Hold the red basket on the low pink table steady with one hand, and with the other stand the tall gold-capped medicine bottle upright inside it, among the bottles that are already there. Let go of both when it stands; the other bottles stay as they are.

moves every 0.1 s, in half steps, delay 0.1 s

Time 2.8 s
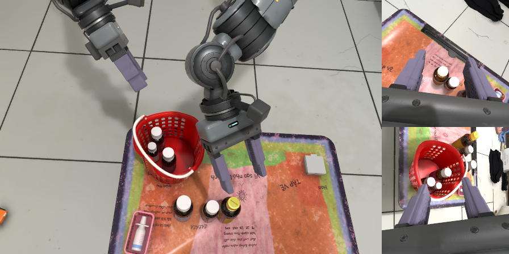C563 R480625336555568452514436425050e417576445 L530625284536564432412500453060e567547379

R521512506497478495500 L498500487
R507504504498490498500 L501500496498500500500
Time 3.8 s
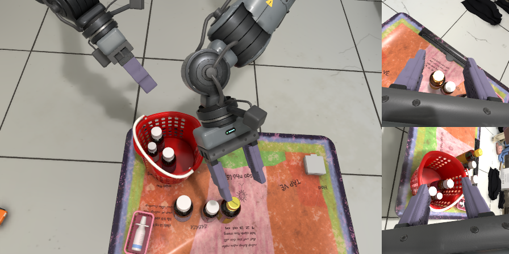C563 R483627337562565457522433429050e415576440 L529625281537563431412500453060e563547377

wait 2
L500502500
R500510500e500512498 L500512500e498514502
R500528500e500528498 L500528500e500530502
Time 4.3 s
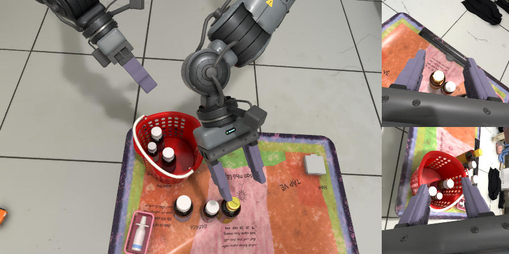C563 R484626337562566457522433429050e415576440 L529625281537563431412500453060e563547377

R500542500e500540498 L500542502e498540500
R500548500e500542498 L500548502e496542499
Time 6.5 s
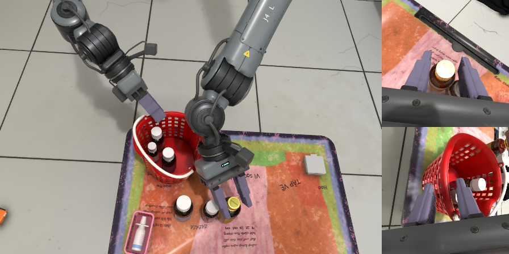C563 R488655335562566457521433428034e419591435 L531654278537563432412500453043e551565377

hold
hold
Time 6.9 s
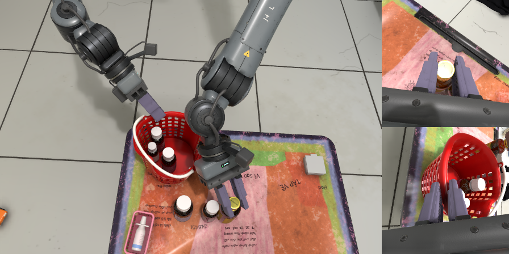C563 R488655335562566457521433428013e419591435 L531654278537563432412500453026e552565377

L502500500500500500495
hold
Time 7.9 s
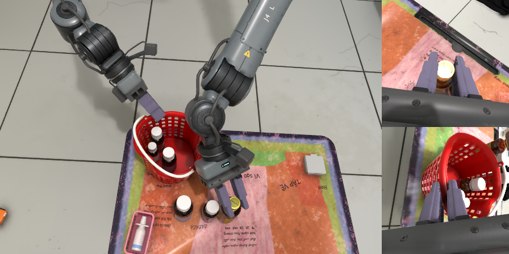C563 R488655335562566457521434428013e419591435 L531654278537563432412500453025e552565377

hold
R500502502 L500478500
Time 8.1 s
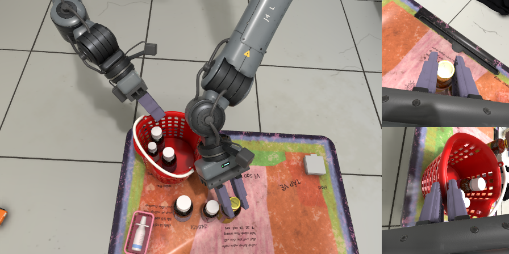C563 R488655335562566457521433428013e419591435 L531654278537563432412500453025e552565377

L500452500
L500424498500504500500
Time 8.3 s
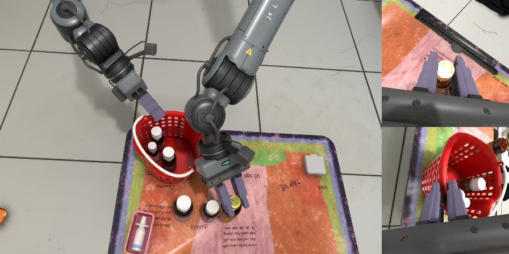C563 R488655335562566457521433429013e419591435 L531650278537563432412500453025e553565377

L498406502500508500500
L490400510498516500500
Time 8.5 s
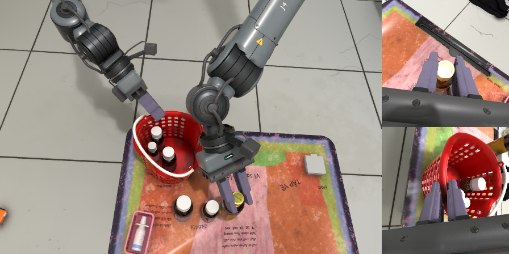C563 R488655335562566457521433428013e419591435 L531641278535563431411500455025e560562376

L479404522498526500500
L463418542500532500500
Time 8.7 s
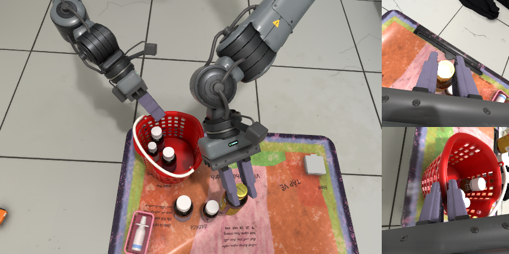C563 R488655335562566457521434428013e419591435 L530630280530563428408500462025e569559377

L450436559500534500500
R500502502 L441462574500536500500
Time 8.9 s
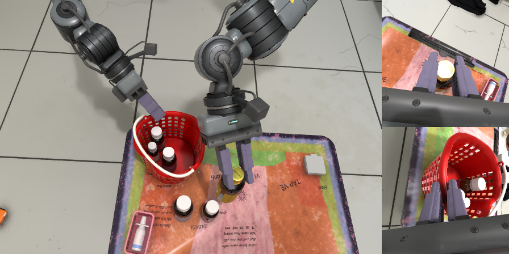C563 R488655335562566457521434428013e419591435 L525621285521563425404500474025e578555379

L435484581500538500500
L432496584500536500500
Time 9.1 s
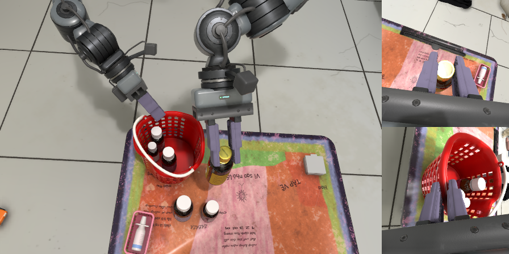C563 R488655335562566457521433428013e419591435 L519618294510563423401500487025e584552381

L432500586500534502500
L434502585500532502500
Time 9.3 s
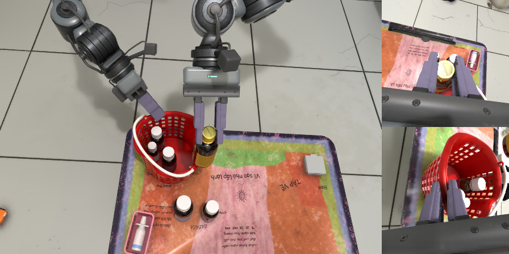C563 R488655335562566457521433429013e419591435 L511618303499563422400500501025e587549382

L442502578500526500500
L455502560500518500500
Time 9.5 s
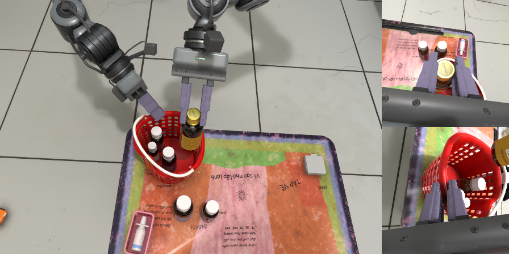C563 R488655335562566457521433429013e419591435 L504618312490563423401500513025e588547381

L469500541500512500500
L484500519
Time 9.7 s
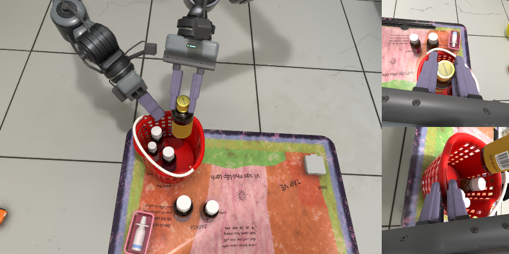C563 R488655335562566457521433429013e419591435 L500618319485563423402500518025e588547381

hold
L500500500
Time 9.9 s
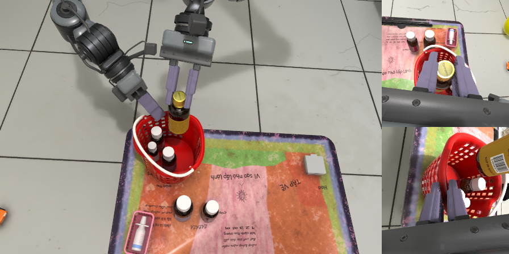C563 R488655335562566457521433429013e419591435 L498618320484563424402500520025e587547380

hold
L502504500
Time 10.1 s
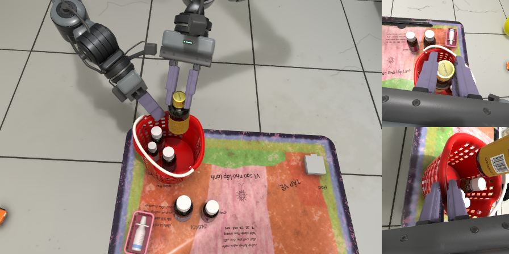C563 R488655335562566457521433428013e419591435 L498618320484563424402500520025e587547380

L500520500
L500542502500502500500
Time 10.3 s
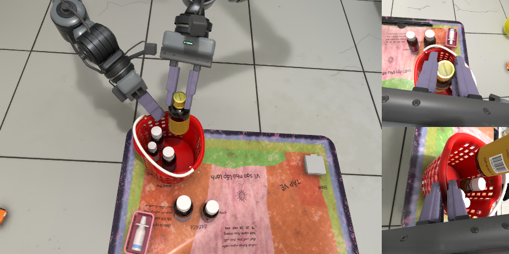C563 R488655335562566457521433428013e419591435 L499619320484563424402500520025e587547380

L500568502
L500586502
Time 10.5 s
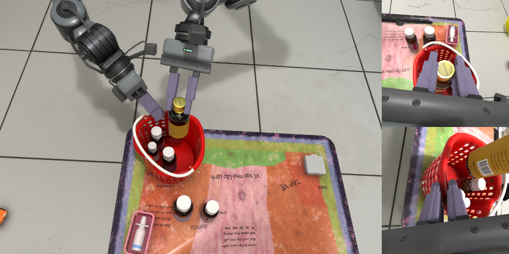C563 R488655335562566457521433428013e419591435 L499625320484563424402500521025e586549380

L500592502
L500590502
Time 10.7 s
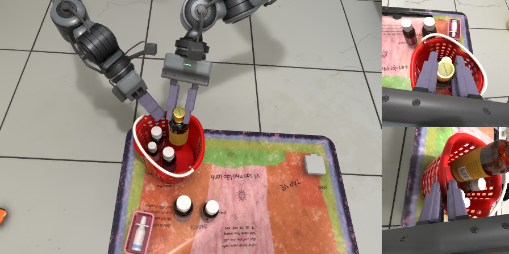C563 R488655335562566457521433428013e419591435 L498636320484563424402500521025e582552380

L500572502
L500552502
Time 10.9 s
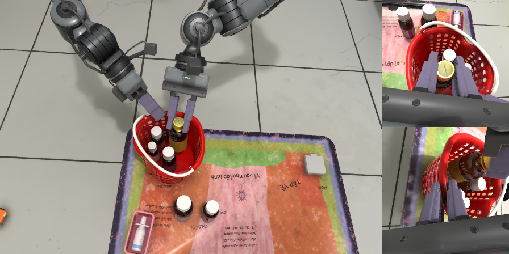C563 R488655335562566457521433428013e419591435 L498645320484563424402500521025e577557381

L502534502
L502524502
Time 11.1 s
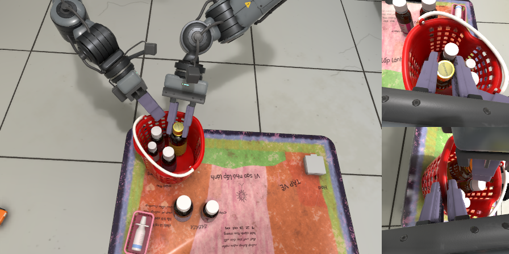C563 R488655335562566457521433429013e419591435 L498650320484563424402500521025e574560381

hold
L500502500
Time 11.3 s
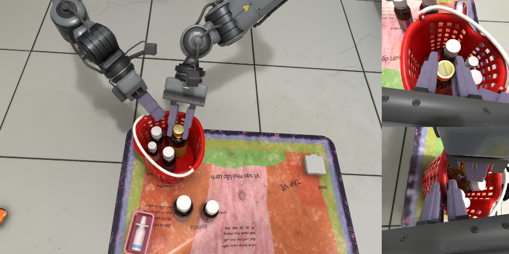C563 R488655335562566457521433428013e419591435 L498653320484563424402500521025e573561382

hold
hold
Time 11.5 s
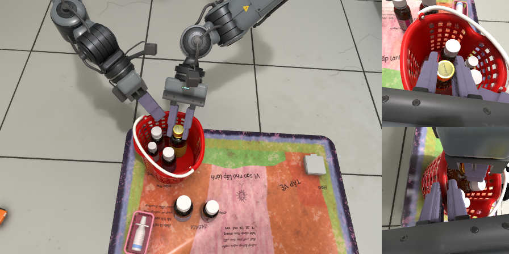C563 R488655335562566457521434428013e419591435 L498653320484563424402500521025e573561382

L500502500500500500514
hold
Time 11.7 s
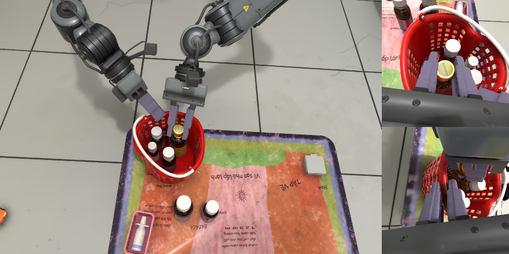C563 R488655335562566457521434428013e419591435 L498653320484563424402500521025e573561382

hold
hold
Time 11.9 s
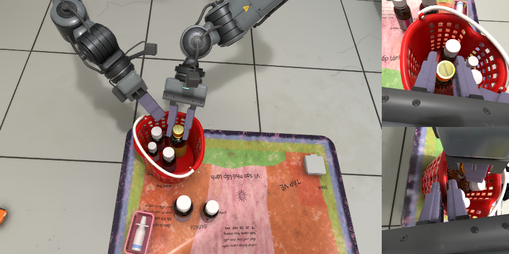C563 R488655335562566457521434428013e419591435 L499653320484563424402500521035e573561382

R500502502500500500521 L499498504
L502484511
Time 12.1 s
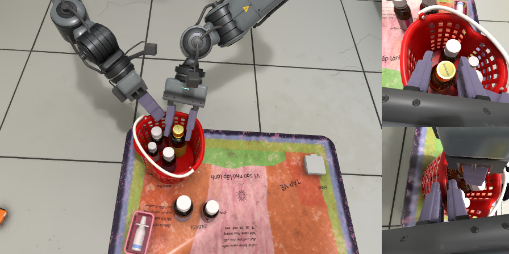C563 R488655335562566457521433428013e419591435 L498653320484563424402500521039e573561382

L509466516
L519448526
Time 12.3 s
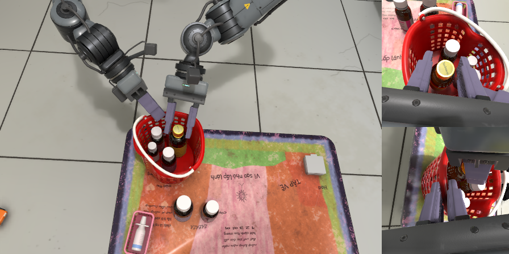C563 R488655335562566457521433428014e419591435 L499650321484563424402500521039e574561382

L532436535500500500540
L544432537500500500540
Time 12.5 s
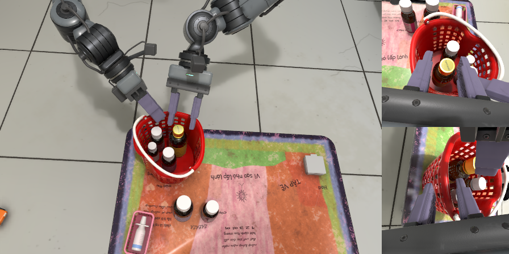C563 R488656335562566457521434428034e419591435 L501644325484563424402500521039e578558382

R502498500 L551436539500500500540
R496486509 L552440537500500500540
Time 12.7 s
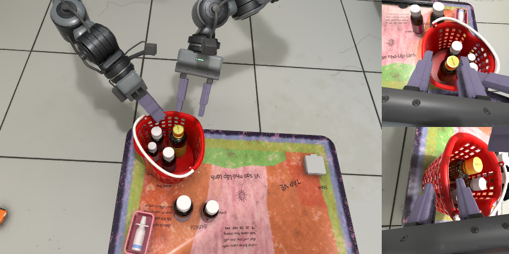C563 R488655335562566457521433428034e419591435 L507636329484563424402500521039e585553383

R489472522 L548448536500500500540
R477460532 L537460528498500500540
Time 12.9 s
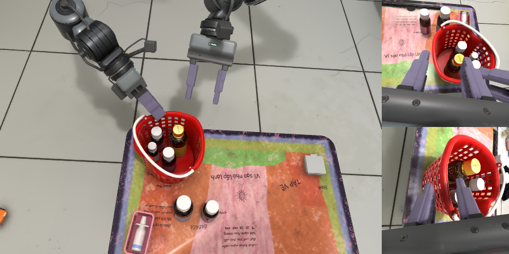C563 R487653337562566457521433428034e418591436 L513630333484563424402500521056e592548386

R466448538500500500540 L525476519498500500530
R456442538500500500540 L511488508
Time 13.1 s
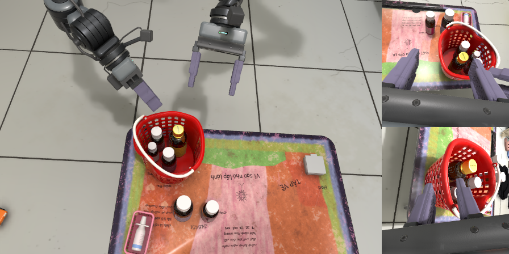C563 R485648341562566457521434428034e416591441 L517626336484563424402500521085e597545389

R449440533500500500540e463496544
R450444527500500500540
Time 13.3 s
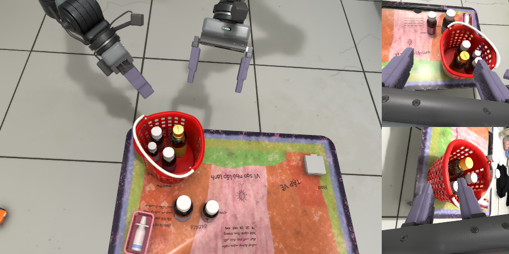C563 R479641345562566457521433428045e414591447 L517625337484563424402500521094e599544390

R453450521500500500540
R464464517500500500528
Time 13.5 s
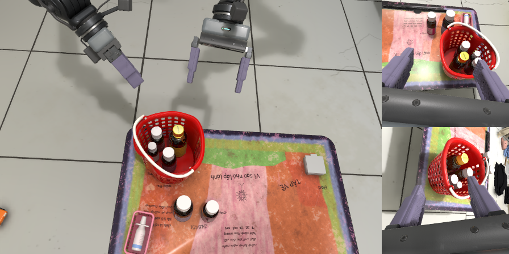C563 R473635348561566457521433428073e409591451 L517625336484562424402500521094e599544390

R477476512
R489488506
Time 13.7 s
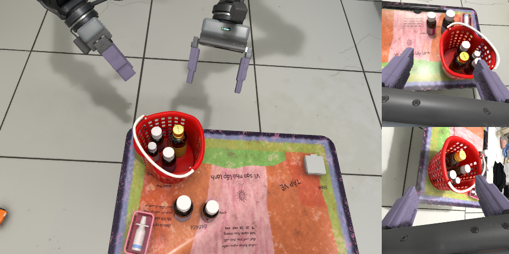C563 R470632350561566457521433428094e407590453 L517625336484562424402500521094e599544390

hold
hold
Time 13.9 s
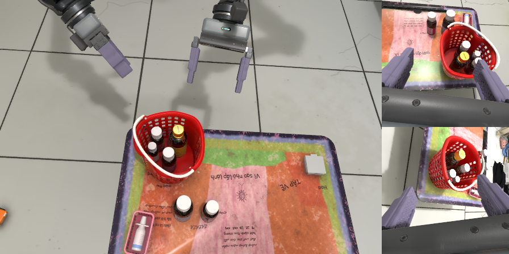C563 R469631351561566457521433428094e406590454 L517625336484562424402500521094e599544390

hold
hold
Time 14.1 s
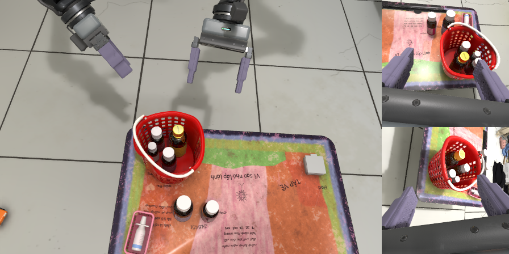C563 R469631350561566457521433428094e406590454 L517625336484562424402500521094e599544390

hold
hold
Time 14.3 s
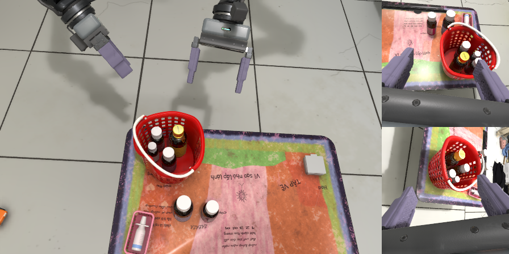C563 R469631350561566457521433428094e406590454 L517625336484562424402500521094e599544390

hold
hold
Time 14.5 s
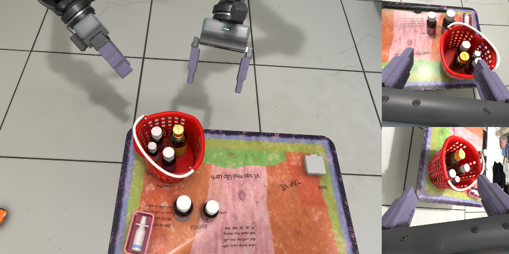C563 R469631350561566457521433428094e406590454 L517625336484562424402500521094e599544390

hold
hold
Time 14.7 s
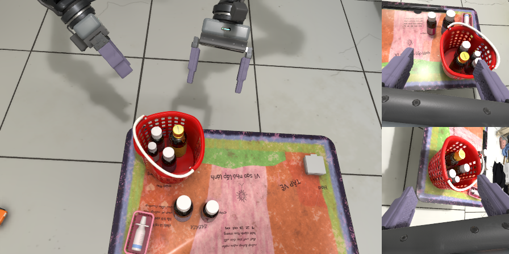C563 R469631350561566457521433428094e406590454 L517625336484562424402500521094e599544390

done
